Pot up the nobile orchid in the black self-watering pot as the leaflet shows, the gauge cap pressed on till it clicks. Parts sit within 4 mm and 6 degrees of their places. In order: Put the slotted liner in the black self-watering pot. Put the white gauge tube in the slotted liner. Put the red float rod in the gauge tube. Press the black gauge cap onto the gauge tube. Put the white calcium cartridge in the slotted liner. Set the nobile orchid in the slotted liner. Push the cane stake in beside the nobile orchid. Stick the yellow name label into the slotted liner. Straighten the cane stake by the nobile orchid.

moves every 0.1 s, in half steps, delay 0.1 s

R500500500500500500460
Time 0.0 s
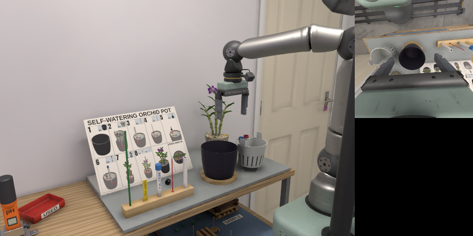C515 R548567503500600500416500446110e627503459

R507508510500498500460
R516520526500494500460
R530534548500490500461
R543550569500488500500
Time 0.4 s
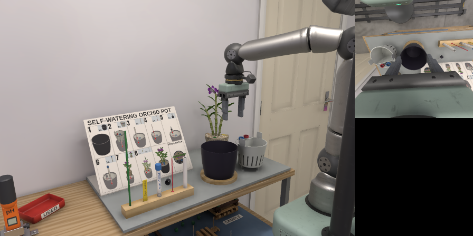C515 R552571509500600500419500442037e627503460

R550560581500486500500
R553562586500484500500
R549560577500484500500
R540558561502488499500
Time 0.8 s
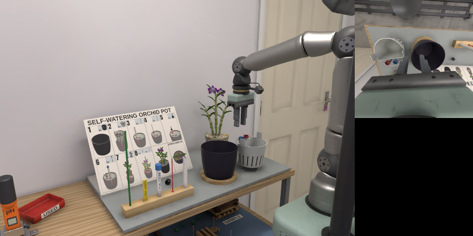C515 R563584527500600499426499433030e626502467

R526550541502492499500
R513536520
R505520507
R501508502
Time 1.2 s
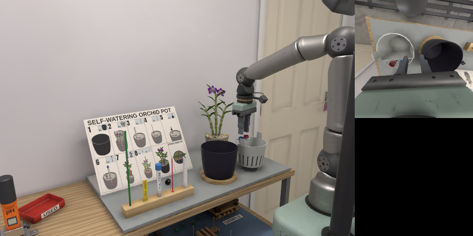C515 R567593533500600500428500430030e625502471

hold
R500500500500498500500
hold
hold
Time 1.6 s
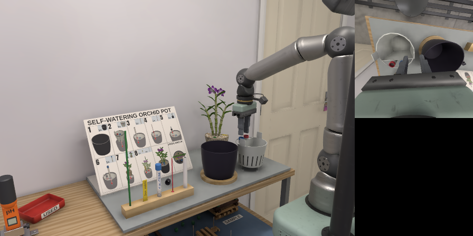C515 R567593533500600500429500429030e625502472

R502512499500498500500
R501526497500494500500
R501536497
R502540499500496500500
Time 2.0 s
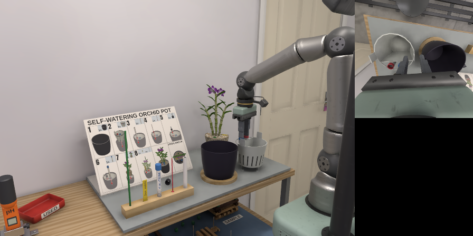C515 R567598533500600500431500428030e624502473

R502532499
R500520500
hold
R500502500
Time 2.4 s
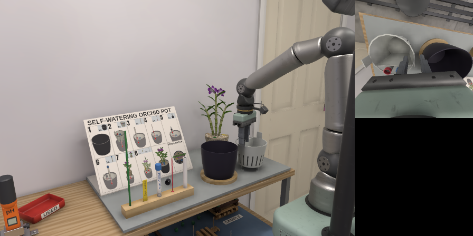C515 R567603533500600500432500427030e624503476

R500500500501500502493
hold
R500500500500500500493
hold
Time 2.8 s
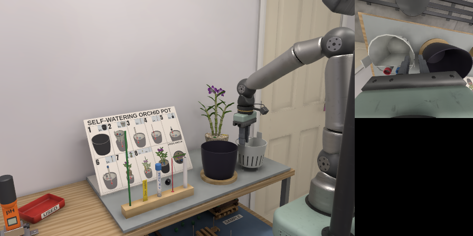C515 R567603533500600500432500427016e624503475

R500500500500500500493
hold
R500500500500500500497
hold
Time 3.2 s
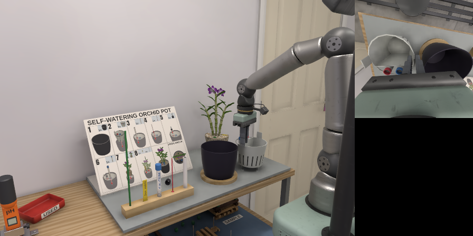C515 R567603533500600500432500427003e624503475

R500500500500500500497
hold
hold
R500478500500500500504
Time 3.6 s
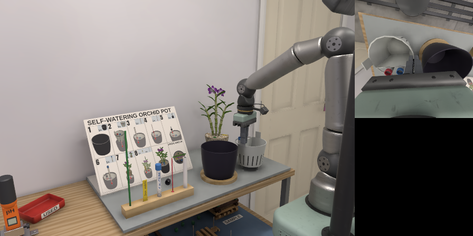C515 R567603533500600500432500427002e624503475

R500450500
R500420500
R499396498502496499500
R500384489500484500500
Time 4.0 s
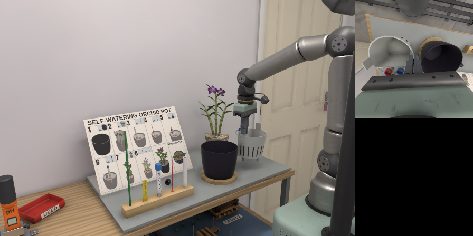C515 R567586532500600500433500426002e626502468

R500384480500468500500
R501402473500450500500
R503424466499436498500
R506450469501430497500
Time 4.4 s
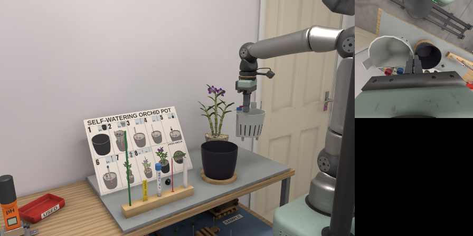C515 R568564526500600500463500407002e629502460

R506472473502428499500
R508486479500428500500
R509492485500428500500
R507496491500430500500e504502489
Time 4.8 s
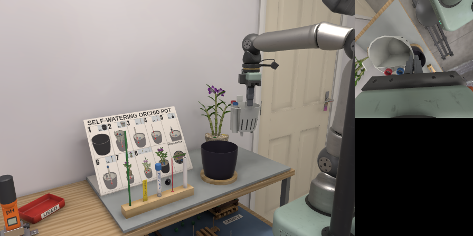C515 R569560522500600500518500402002e632503456

R507498495502430499500
R503498501502428499500
R501498506500428500500
R497502512500428500500
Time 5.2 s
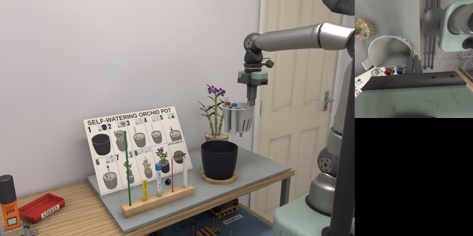C515 R570560522500600500567500426002e633503457

R493502514502428499500
R487502516502430499500
R482504519501430502500
R477506523501428502500
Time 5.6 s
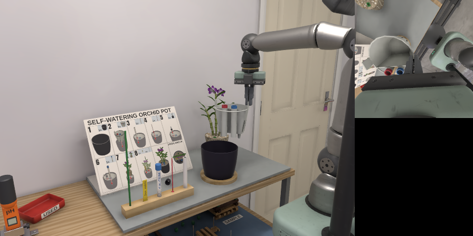C515 R567561525500600500596500472002e632502461

R473508523500428500500
R466512523500430500500
R461514521501430502500
R461516517501438502500
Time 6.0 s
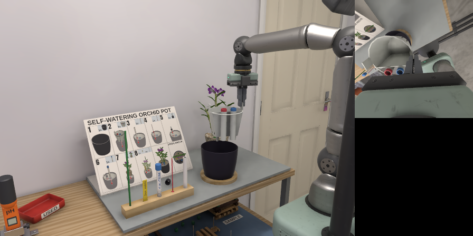C515 R560563530500600500596500527002e627502469

R466518512500450500500
R476520510500466500500
R485520506501480502500
R494512501
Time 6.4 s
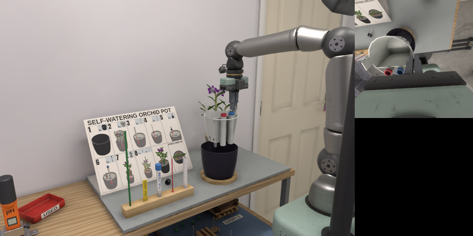C515 R555568533500600500585500553002e624503474

hold
hold
hold
hold
R499522503498500501500
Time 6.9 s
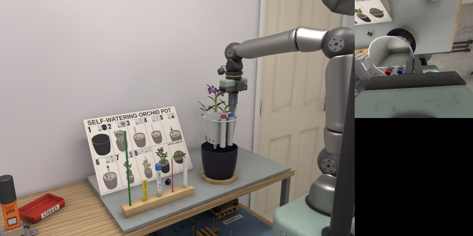C515 R554568532500600500584500554002e624503474

R498548505
R498572505
R497584503
R498590501
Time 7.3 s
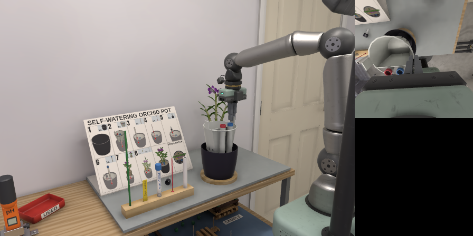C515 R554583533500600500584500554002e621503477

R500586500
R500568500
R500552500
R500536500
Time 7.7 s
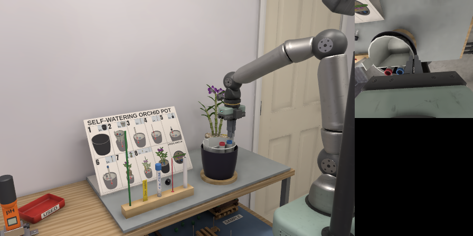C515 R554599533500600500584500554002e618504481

R500522500
R502510499
hold
hold
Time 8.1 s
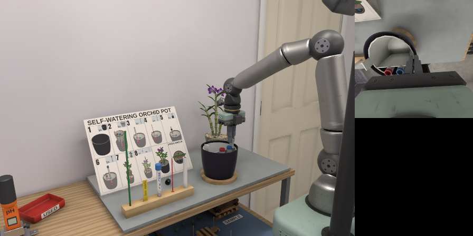C515 R554602533500600500584500554002e617504482

hold
R498500501500500500518
hold
hold
hold
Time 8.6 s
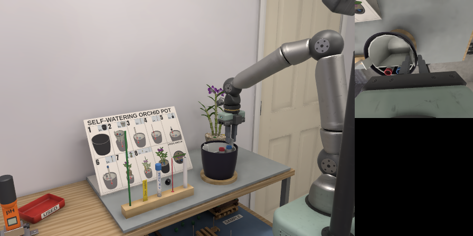C515 R554602534500600500584500554020e617504482

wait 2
R502478499
R498456496500502500508
R484440483500510500500
R464436468499520498500
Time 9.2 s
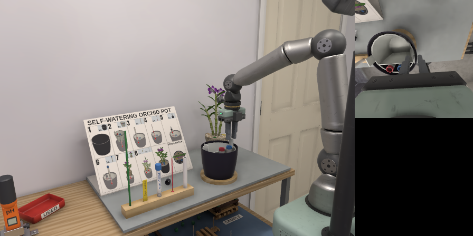C515 R553596533499600500585501552028e619503480

R441460445499536498500
R423488427500546500500
R414502422500550500500
R414502422500552500500
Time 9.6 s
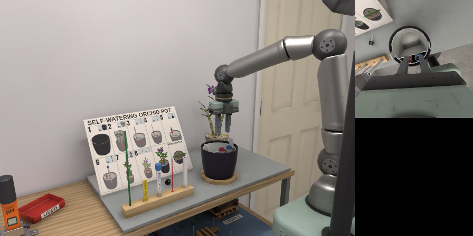C515 R539588519500600500597500526028e615504480

R415502419500554500500
R415502419500552500500
R416502421500552500500
R419504424500550500500
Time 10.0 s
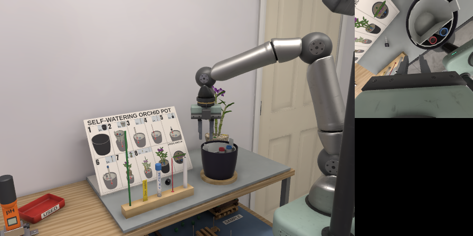C515 R520589502501600500599499486028e603507483

R429510432498544501500
R445516448498536501500
R467520469501522502500
R485520485501510502500
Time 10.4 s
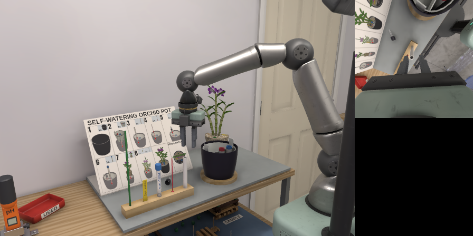C515 R506591488501600500590499457028e593511483

R496514495
hold
hold
hold
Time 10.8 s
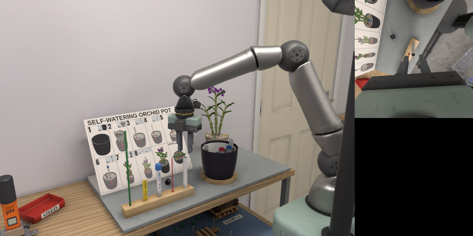C515 R505594487500600500589500454028e592511483

hold
R499512503
R499528503
R499538503
R501540502
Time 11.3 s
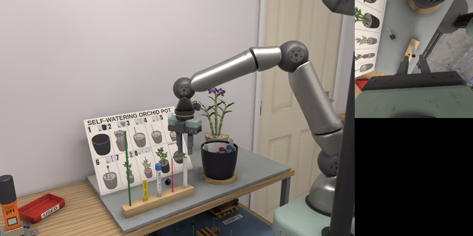C515 R505598487500600500589500454028e590512484

R500532500
R500520500
R500510500
hold
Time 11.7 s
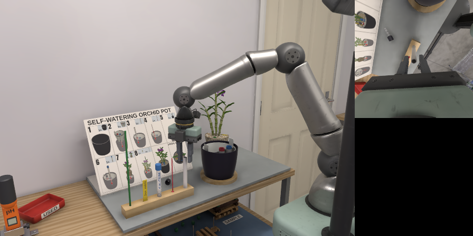C515 R505604487500600500589500455028e589513484

R500500500
R500500500500500500496
R500500500
R500500500500500500496
